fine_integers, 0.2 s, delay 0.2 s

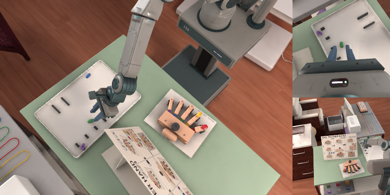R 781 -24 909, 54 -22 -82, -38 -92 -1, 29. Base. Camera 929 329 1904, -33 -24 -91, -71 70 7
78141,-2386,90920,28346,-5660,9026,2904,0,0,0

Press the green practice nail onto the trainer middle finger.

79432,-2927,89746,28357,-5636,8912,2904,5,1,2
